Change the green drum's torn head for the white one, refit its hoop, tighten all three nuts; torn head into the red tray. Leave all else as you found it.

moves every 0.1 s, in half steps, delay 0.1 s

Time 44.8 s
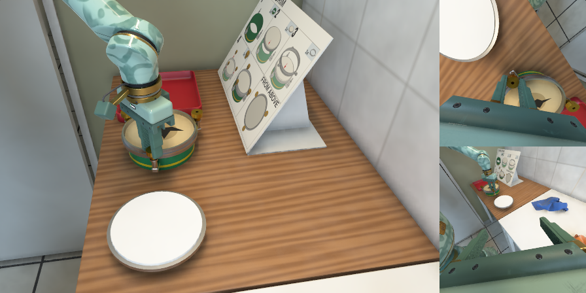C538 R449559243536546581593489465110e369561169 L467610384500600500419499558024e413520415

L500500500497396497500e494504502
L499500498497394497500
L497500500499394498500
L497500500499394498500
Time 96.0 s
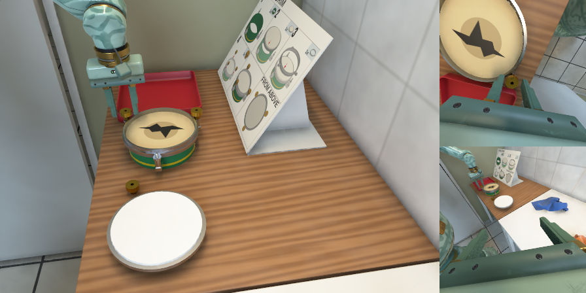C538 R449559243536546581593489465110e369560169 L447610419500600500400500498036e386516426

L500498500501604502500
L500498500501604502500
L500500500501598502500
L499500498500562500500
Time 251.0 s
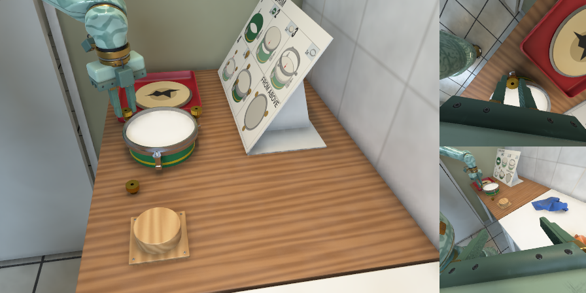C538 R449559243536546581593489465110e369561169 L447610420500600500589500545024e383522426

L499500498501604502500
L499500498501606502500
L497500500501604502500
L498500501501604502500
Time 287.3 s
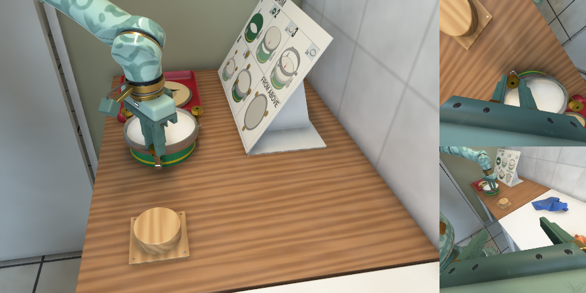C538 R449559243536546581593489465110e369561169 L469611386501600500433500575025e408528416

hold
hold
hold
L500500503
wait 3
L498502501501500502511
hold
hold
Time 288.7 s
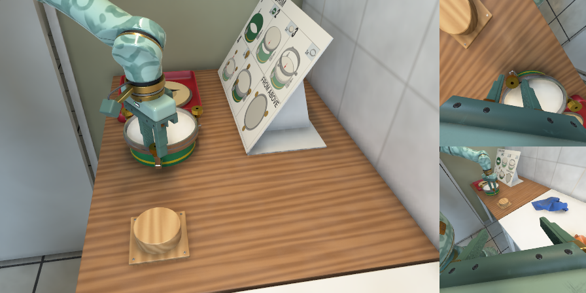C538 R449559243536546581593489465110e369561169 L468611387500600500424500564036e408528416

L499500498499394498500
L499500498499394498500
L500498500499396498500
L500498500499396498500
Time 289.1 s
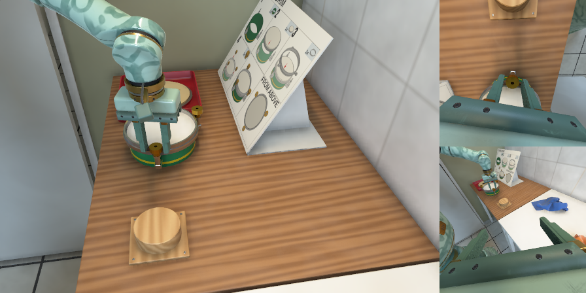C538 R449559243536546581593489465110e369561169 L469611387500600500400500490036e407531416

L499500498499396498500
L500500500499396498500
L500498500499396498500
L497498500499394498500
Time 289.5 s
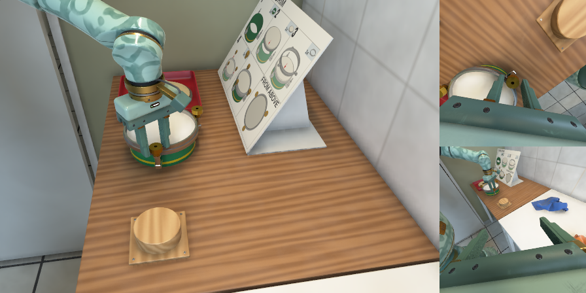C538 R449559243536546581593489465110e369561169 L469611387500600500438500422036e406533416

L499500498499394498500
L500500500500394500500
L498500501500396500500
L498500501499396498500
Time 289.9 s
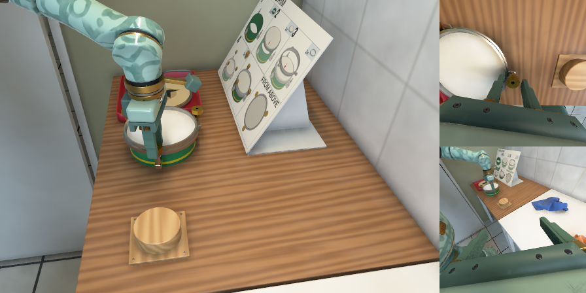C538 R449559243536546581593489465110e369561169 L469611387500600500513500401036e405535415

L500500500499394498500
L500498500499394498500
L499498498500394500500
L499500498500394500500
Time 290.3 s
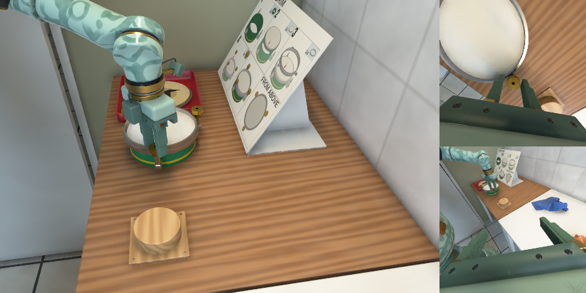C538 R449559243536546581593489465110e369561169 L468610387500600500581500441036e404538415

L498500501499394498500
L498500501499396498500
L500500500500394500500
L500500500500394500500
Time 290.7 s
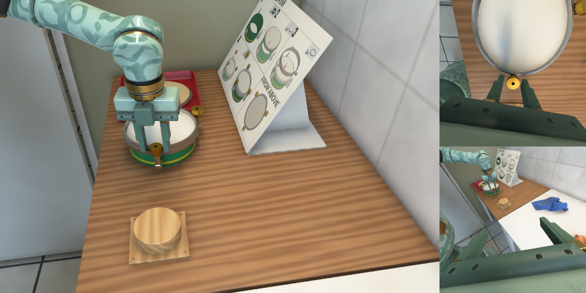C538 R449559243536546581593489465110e369561169 L468610387500600500599500517036e403542414

L499498498499394498500
L499498498499394498500
L500500500499394498500
L498500501500420500500
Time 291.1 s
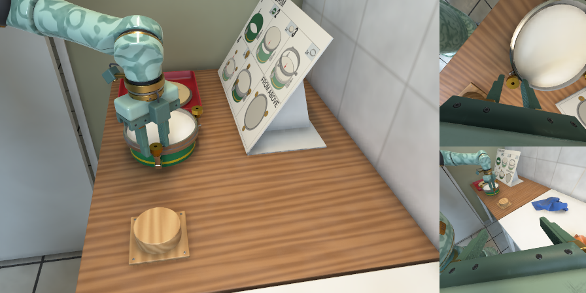C538 R449559243536546581593489465110e369561169 L468610387500600500555500583036e401546412

L499500498500462500500
L500500500
hold
hold
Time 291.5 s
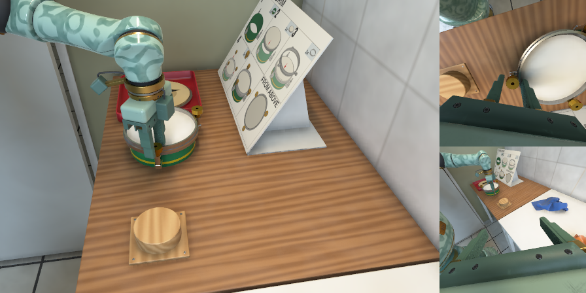C538 R449559243536546581593489465110e369561169 L468611387500600500531500595036e401547411

hold
L499498498500500500479
hold
hold
hold
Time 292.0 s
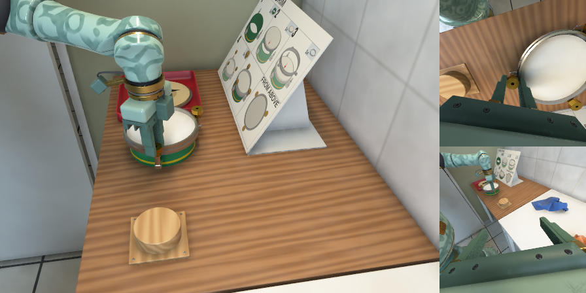C538 R449559243536546581593489465110e369561169 L468610387500600500531500595025e401547411

L500500500500524500500
L500500500500568500500
L500500500501600502500
L500500500501608502500
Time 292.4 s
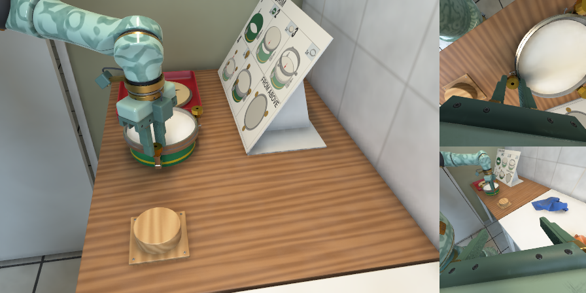C538 R449559243536546581593489465110e369561169 L468610387500600500569500572025e402545413

L500500500501606502500
L499500498501608502500
L499500498501608502500
L497500500501608502500
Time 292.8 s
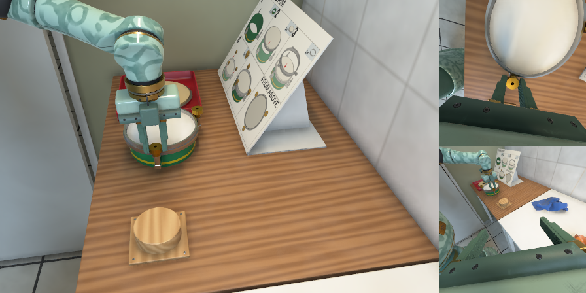C538 R449559243536546581593489465110e369561169 L469611387500600500600500499025e403540414

L497500500501608502500
L498500501501608502500
L498500501501606502500
L498500501501608502500
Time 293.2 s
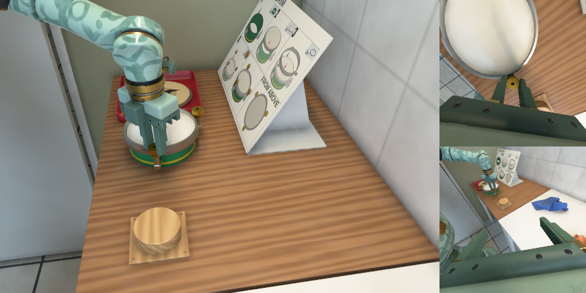C538 R449559243536546581593489465110e369561169 L468611387500600500567500426025e404537415

L498500501503608500500
L500500503503608500500
L500500503503608500500
L500500503503608500500
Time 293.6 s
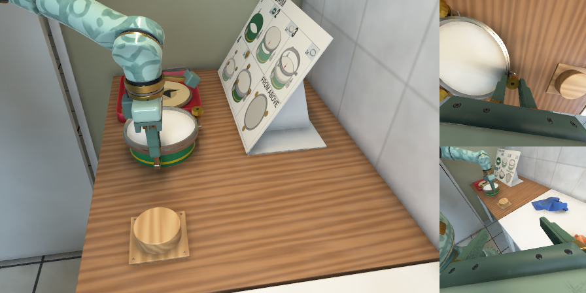C538 R449559243536546581593489465110e369561169 L468611386500600499491499400025e405534416

L498500504504608502500
L500500503504608502500
L500500503503608500500
L501500504502606499500
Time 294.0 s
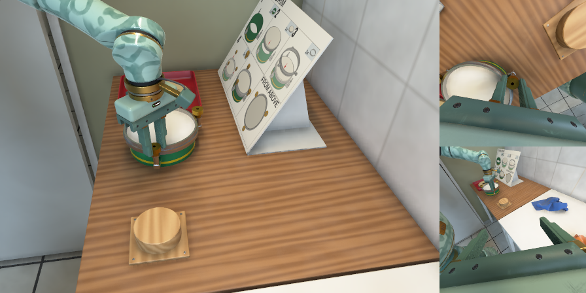C538 R449559243536546581593489465110e369561169 L468611387500600500421500439025e407532416

L503498503502596499500
L501498502502578499500
L501498502502566499500
L501498502502564499500
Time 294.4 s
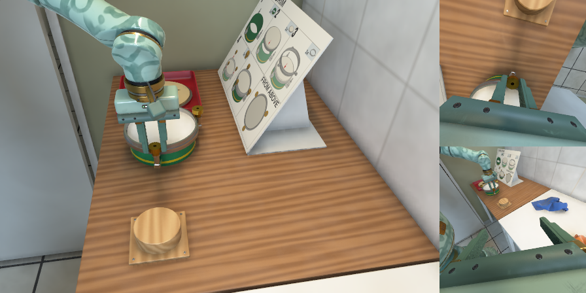C538 R449559243536546581593489465110e369561169 L468611387500600500400500498025e407530416

L501498502503562500500
L501498502501564502500
L500498500500550500500
L502498499500524500500
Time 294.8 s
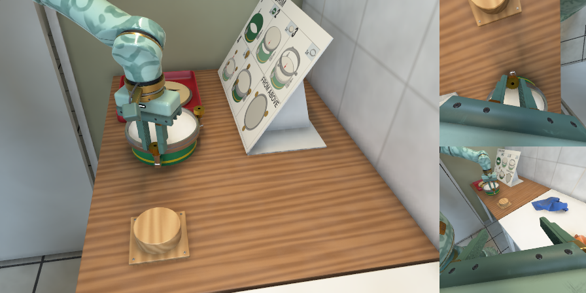C538 R449559243536546581593489465110e369561169 L468611387500600500408500540025e408529416

L502498499500506500500
hold
L499498498
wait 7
L499498498
hold
hold
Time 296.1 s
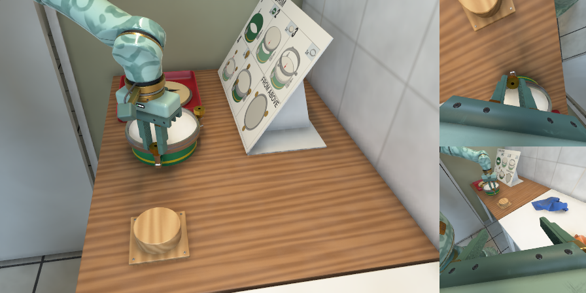C538 R449559243536546581593489465110e369561169 L468611387500600500410500543025e408529416

L499498498500514500500
L499496498500530500500
L500496500500538500500
L502498499500536500500
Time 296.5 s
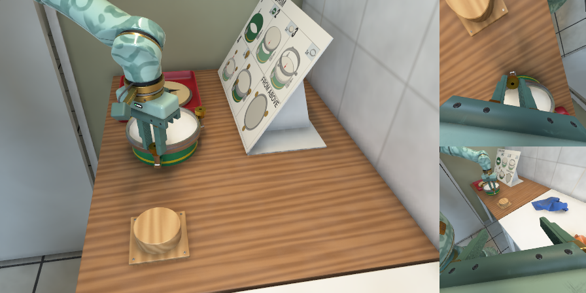C538 R449559243536546581593489465110e369561169 L468611387500600500419500559024e408528416

L500498500500520500500
hold
L500498500500502500500
hold
hold
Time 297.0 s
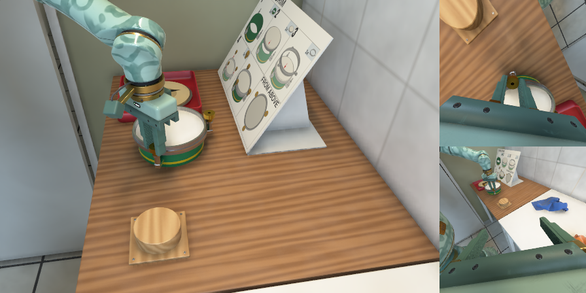C538 R449559243536546581593489465110e369561169 L468611387500600500425500566024e408528416

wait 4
L500498500500500500512
hold
hold
hold
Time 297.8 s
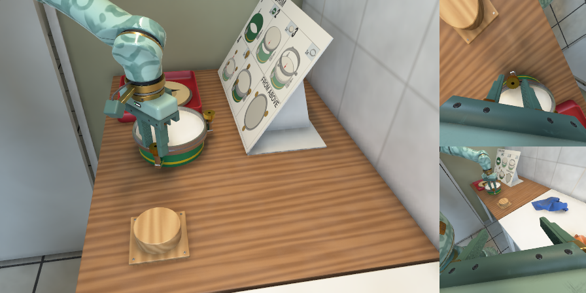C538 R449559243536546581593489465110e369561169 L468610387500600500425500566036e408528416

L498490501
L498476501
L498468504500482500500
L496472511499450498500
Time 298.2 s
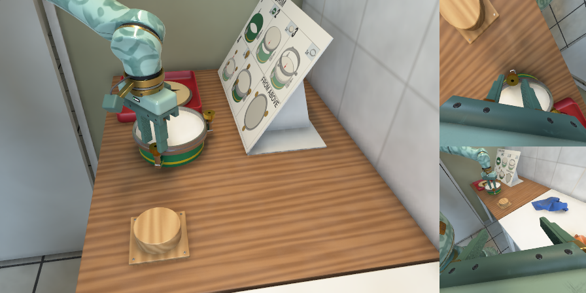C538 R449559243536546581593489465110e369561169 L468606387500600500421500562036e407526417

L493480516499424498500
L491490520500410500500
L492496522500406500500
L492498525499404498500
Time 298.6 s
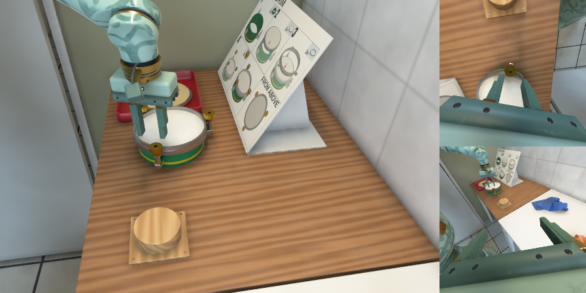C538 R449559243536546581593489465110e369561169 L467604391500600500400500502036e404526419

L490498526499404498500
L490496526499404498500
L489496524499404498500
L489496524500404500500
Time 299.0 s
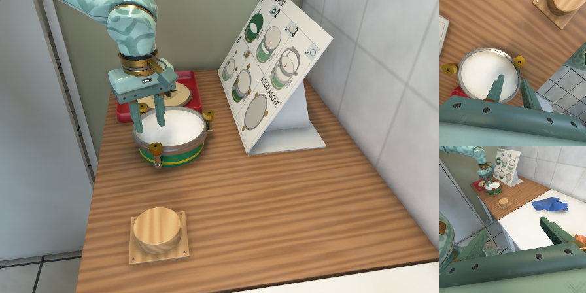C538 R449559243536546581593489465110e369561169 L465603397500600500424500434036e400525421

L492498525500404500500
L492498525499404498500
L492496525499406498500
L491496523499406498500
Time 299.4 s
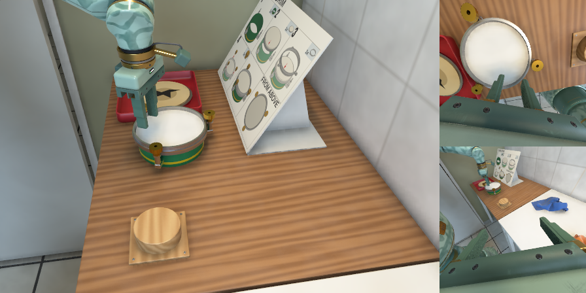C538 R449559243536546581593489465110e369561169 L463602402500600500488500401036e397525422

L491498523500404500500
L492498525500404500500
L490498526499404498500
L489496524499406498500
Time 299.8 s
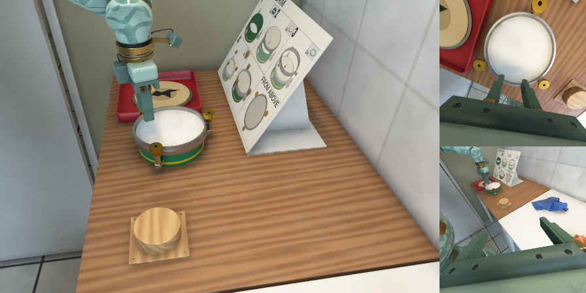C538 R449559243536546581593489465110e369561169 L461602408500600500557500418036e394524423

L492496525500404500500
L492498525500404500500
L491498523499404498500
L489496524499404498500
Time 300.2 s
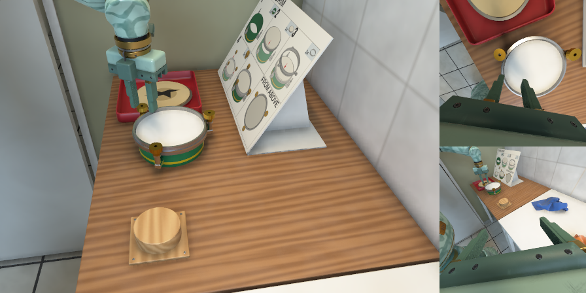C538 R449559243536546581593489465110e369561169 L459602413500600500597500478036e391523424

L490496526500406500500
L492496525500404500500e493488504
L491498523500404500500
L492496525499404498500
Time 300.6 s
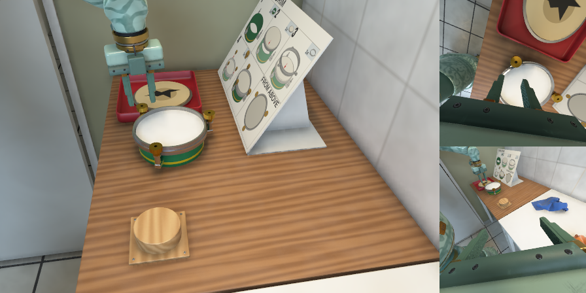C538 R449559243536546581593489465110e369561169 L458601419500600500588500548036e390521425

L489498524499404498500
L491496523500404500500
L492496522500414500500
L494498518499432498500
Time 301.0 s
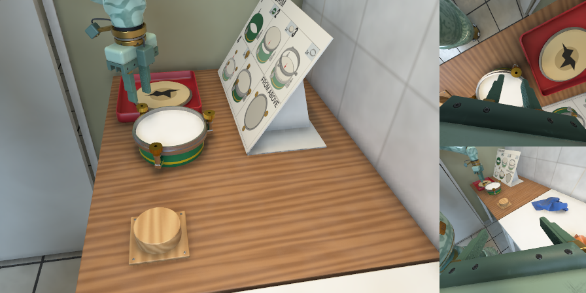C538 R449559243536546581593489465110e369561169 L456600424500600500536500593036e388520425

L495498512500456500500
L497498505500482500500
hold
hold
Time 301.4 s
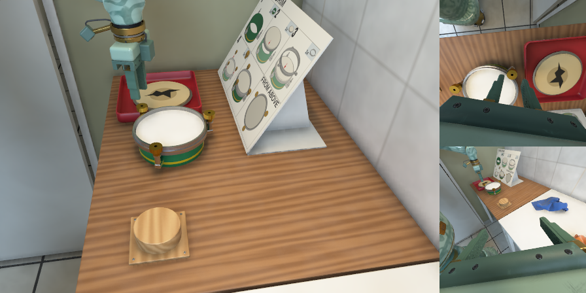C538 R449559243536546581593489465110e369561169 L455600425500600500516500599036e387520425

hold
hold
L502516499500500500500
L503530497500498500500
L502538499
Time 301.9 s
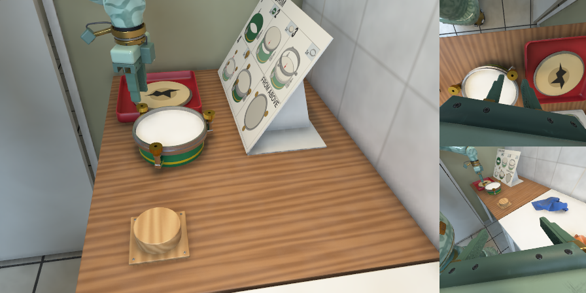C538 R449559243536546581593489465110e369561169 L455604425500600500516500599036e388522425

L499536498
L499528498
L499518498
L500508500
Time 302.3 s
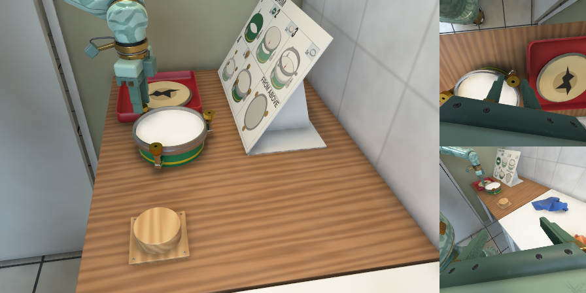C538 R449559243536546581593489465110e369561169 L455610425500600500515500599036e390525424

hold
hold
L499500498500500500479
hold
hold
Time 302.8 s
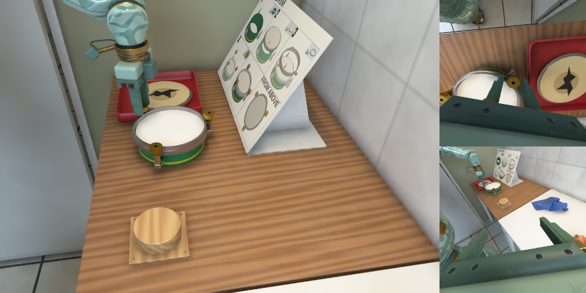C538 R449559243536546581593489465110e369561169 L455610425500600500515500599025e390525424

hold
L498500501500506500500
L498500501500546500500
L500500500501586502500
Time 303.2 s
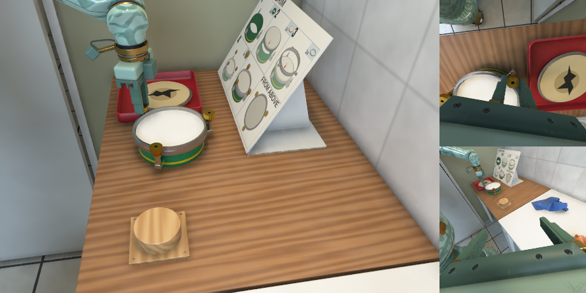C538 R449559243536546581593489465110e369561169 L455610425500600500529500596024e390525424

L500500500501606502500
L500500500501608502500
L498500501501608502500
L498500501501606502500
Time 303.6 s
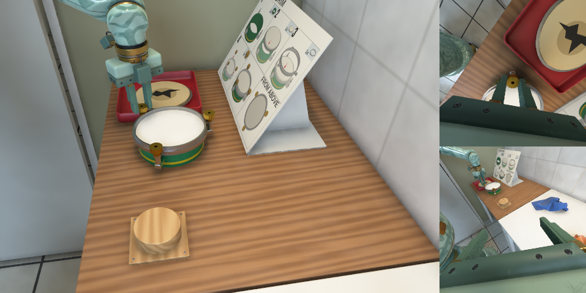C538 R449559243536546581593489465110e369561169 L455610425500600500589500545024e390524424

L498500501501608502500
L501500502501608502500
L501500502501608502500
L500500500501606502500
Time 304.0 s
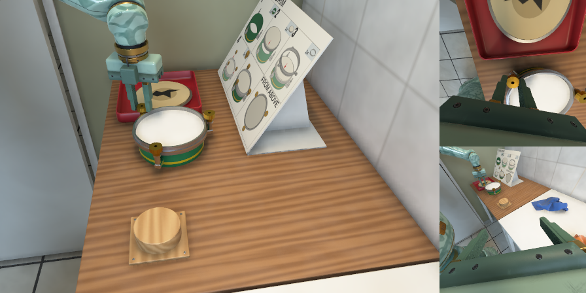C538 R449559243536546581593489465110e369561169 L455611425500600500593500464024e390524424

L499500498501606502500
L499500498501608502500
L500500500501608502500
L500500500501610502500
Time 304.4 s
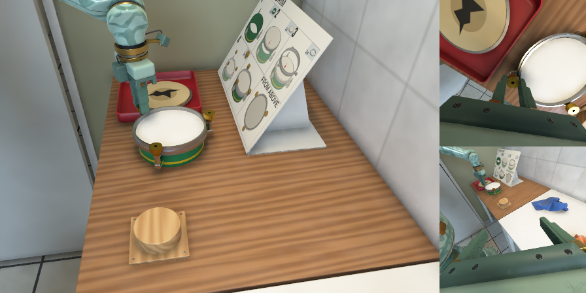C538 R449559243536546581593489465110e369561169 L455611425500600500538500407024e390524424

L500500500501608502500
L502500499501608502500
L500500497503608500500
L500500497503610500500
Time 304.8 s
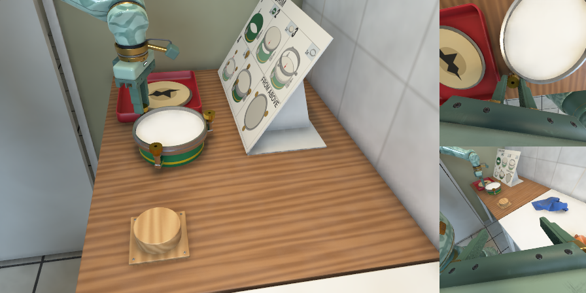C538 R449559243536546581593489465110e369561169 L455611425500600500458500409024e391523424

L500500500501610502500
L500500500501604502500
L500500500500590500500
L500500500500572500500
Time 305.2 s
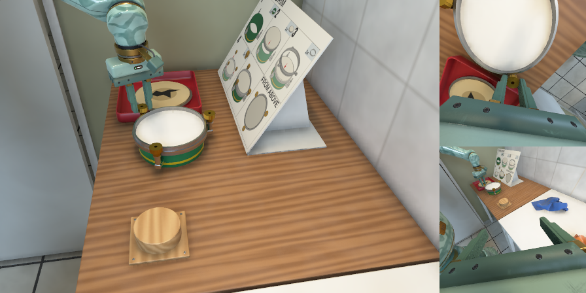C538 R449559243536546581593489465110e369561169 L455611425500600500407500463024e391523424

L500500500501564502500
L500500500501562502500e507494499
L500500500500564500500
L499500498500558500500
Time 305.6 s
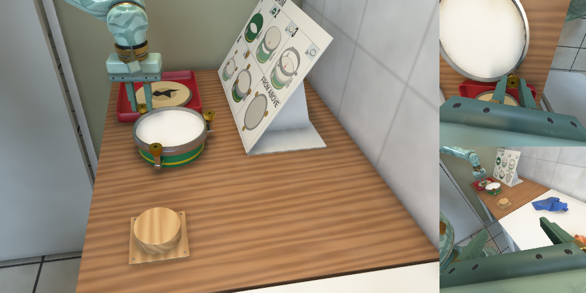C538 R449559243536546581593489465110e369561169 L456611425501600500401500511024e391522424

L497500500501538502500
hold
L500500500500502500500
hold
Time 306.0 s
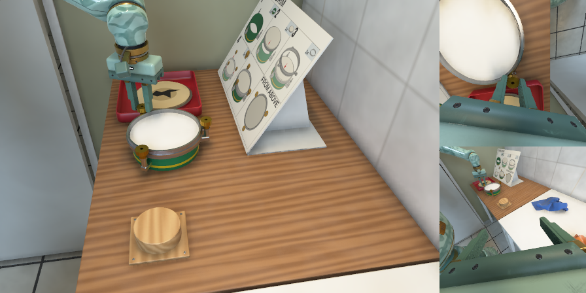C538 R449559243536546581593489465110e369561169 L456611425500600500404500527024e391522424

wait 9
L500502500500500500512
hold
L500500500
hold
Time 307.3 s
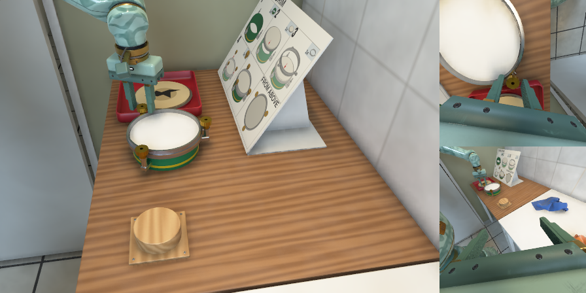C538 R449559243536546581593489465110e369561169 L456611425500600500404500527036e392522424

L500490500
L497474500
L489464499500484500500
L476464496499452498500
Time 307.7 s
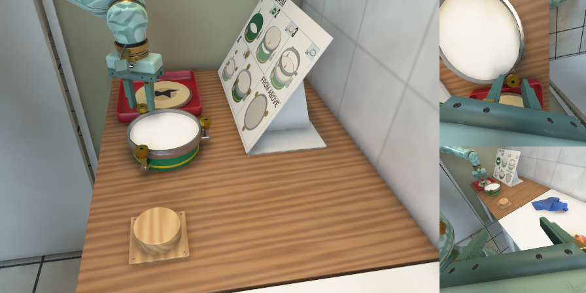C538 R449559243536546581593489465110e369561169 L455607425500600500403500525036e389520425

L461468493499428498500
L452474492499414498500
L447480492497408500500
L447482492497408500500
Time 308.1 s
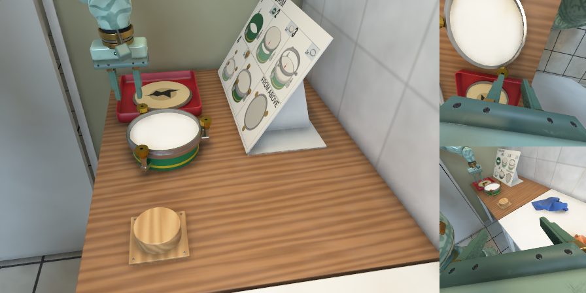C538 R449559243536546581593489465110e369561169 L447601424501600501405501470036e381512427

L450480489498408501500
L453478487498410501500
L479482486499408498500
L520494486499408498500
